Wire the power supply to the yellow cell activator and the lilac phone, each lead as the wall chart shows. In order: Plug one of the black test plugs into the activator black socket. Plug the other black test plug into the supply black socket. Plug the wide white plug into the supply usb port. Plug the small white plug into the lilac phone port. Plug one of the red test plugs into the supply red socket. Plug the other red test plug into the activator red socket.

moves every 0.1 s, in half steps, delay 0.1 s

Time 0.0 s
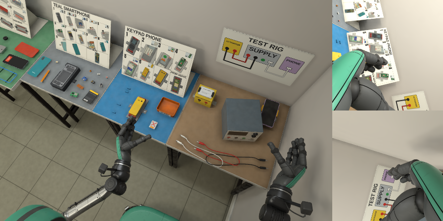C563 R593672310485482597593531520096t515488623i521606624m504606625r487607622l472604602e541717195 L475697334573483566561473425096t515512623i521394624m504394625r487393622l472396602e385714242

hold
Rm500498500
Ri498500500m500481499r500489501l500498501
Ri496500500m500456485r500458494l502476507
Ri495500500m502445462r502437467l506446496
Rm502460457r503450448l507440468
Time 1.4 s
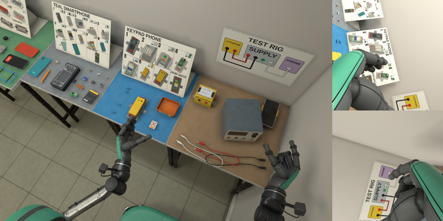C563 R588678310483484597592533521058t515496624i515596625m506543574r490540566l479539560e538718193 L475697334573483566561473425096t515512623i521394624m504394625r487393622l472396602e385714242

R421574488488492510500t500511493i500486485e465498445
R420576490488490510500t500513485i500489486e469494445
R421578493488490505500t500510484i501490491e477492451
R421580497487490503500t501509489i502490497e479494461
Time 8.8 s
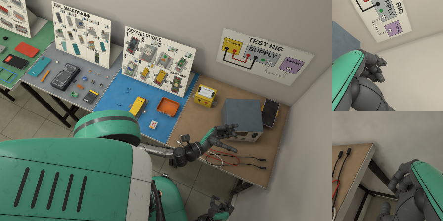C563 R561783282518554582592520467013t517527606i518567607m506543574r490540567l479539560e461729207 L565709327597483482478473406079t515512623i517395624m505441608r488433616l474422609e434728335

Ll504525456
Lm500502493r501501485l500503475
Lm500501495r500500495l501500492
Lr500500498l501500498
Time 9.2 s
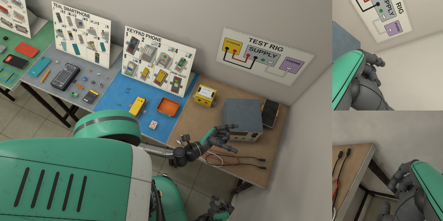C563 R561783282518554582592520467013t517527606i518567607m506543574r490540567l479539560e461729207 L565709327597483482478473406071t515512623i515395624m506456578r490460568l478461564e434728335

Lr500500498l500500498
L504494500502502496500l500500498
L510484498506504492500l500500498
L517474497512506486500l500500498
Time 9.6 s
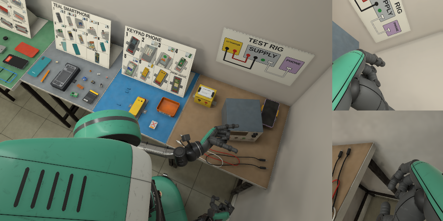C563 R561783282518554582592520467013t517527606i518567607m506543574r490540567l479539560e461729207 L565708327596481481476475406071t515512623i515395624m506457574r490460566l479461562e435728336

L523464494517512479500e517504506
L529458487521516475500e523504507
L532456480526522475500e530502512
L536460471534528476500e536502518
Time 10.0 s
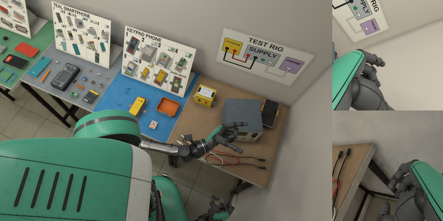C563 R561783282518554582592520467013t517527606i518567607m506543574r490540567l479539560e461729207 L570700325590470468465492407071t515512623i515395624m506457574r490460566l478461560e439728337

L541472467537532483500e539502519
L546490465539534493500e543500521
L551512469543534503500e546496525
L558534482544530515500e548494526
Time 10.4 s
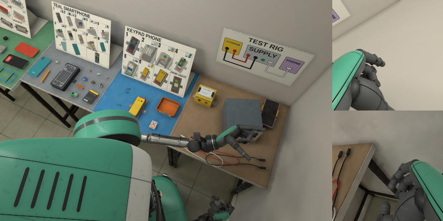C563 R561783282518554582592520467013t517527606i518567607m506543574r490540567l479539560e461729207 L579696316576474440444521420071t515512623i515395624m506457574r490460566l478461560e448729341

L562556501544524528500e548492524
L565572527543514539500e548492521
L563582558540502546500e548490521
L559584585533488550500e547490518
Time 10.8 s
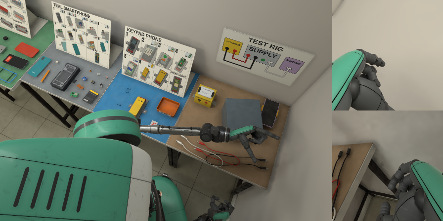C563 R561784282518554582592520466013t517527606i518567607m506543574r490540567l479539560e461729207 L592710318567511427428529438071t515512623i515395624m506457574r490460566l478461560e458727346

L552576608529476550500e544488515
L541564625525468548500e542486514
L529550632521462544500e539486512
L517536629516458535500e532486511
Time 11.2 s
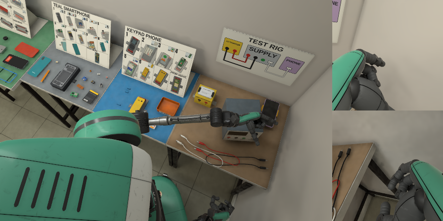C563 R561783282518554582592520467013t517527606i518567607m506543574r490540567l479539560e461729207 L602727342568548445431517430071t515512623i515395624m506457574r490460566l478461560e468724351

L506522619514458527500e527488509
L499512602512462521500e523490507
L497506579508468515500e520492505
L496502554506478510500
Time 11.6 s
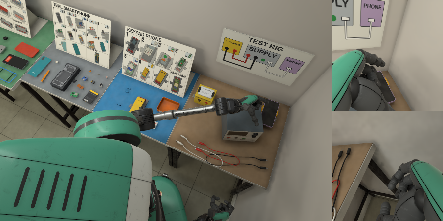C563 R561784282518554582592520467013t517527606i518567607m506543574r490540567l479539560e461729207 L604732367570565470451513414071t515512623i515395624m506457574r490460566l478461560e473721354

L498500528504488506500
L500500509
hold
hold
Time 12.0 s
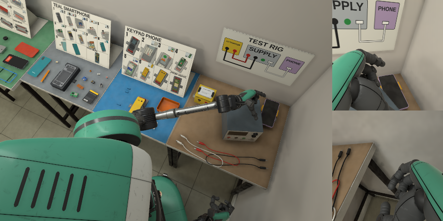C563 R561784282518554582592520467013t517527606i518567607m506543574r490540567l479539560e461729207 L603732373569568476457513411071t515512623i515395624m506457574r490460566l478461560e476720354

hold
R500500500
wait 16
L477494478493496501500t500499500i500504501
L456488454487492503500t500494502i500512502
L443490430484490505500t500489501i500517497
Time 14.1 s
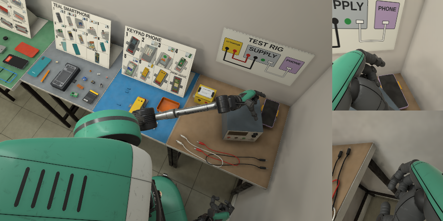C563 R561784282518554582592520467013t517527606i518567607m506543574r490540567l479539560e461729207 L602732371569568476458511410070t515512623i515396624m506457574r490460566l478461560e474721353

L448496416487488509500t500486500i500514494e472524462
L474516407494484513500t500489497i500511487e499522448
L505534404504482515500t500491493i501511486e530518434
L526546401512482517500t500489486i501511490e551506445
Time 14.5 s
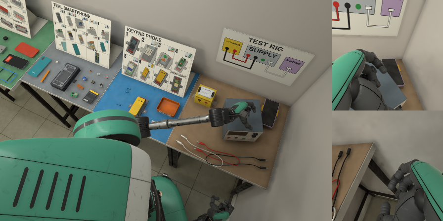C563 R561783282518554582592520467013t517527606i518567607m506543574r490540567l479539560e461729207 L592732355568570477466501406045t515497624i515416618m506457574r490460566l478461560e469726344

L537550402514484518500t501490485i502510495e565490472
L539554408513484520500t501489489i501509499e578476487
L531560419510484520500t501489495i501505500e582470487
L512572453499486524500t501490499i501505500e563470500
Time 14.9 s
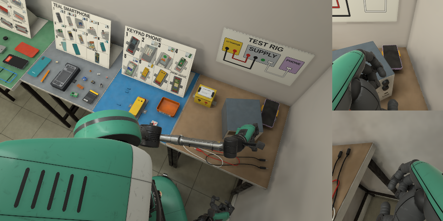C563 R561784282518554582592520466013t517527606i518567607m506543574r490540567l479539560e461729207 L598743335560580492478506403025t516484608i517430608m506457574r490460566l478461560e483725336

L494584486489488528500t501490500i501505500e537478507
L483586512482492527500i500504500e515490505
L484580519482496522500t500500499i501506498m500500499r500499499l501500499
L491564513489498513500t500504500i500501500m500499500r500499500l501500500
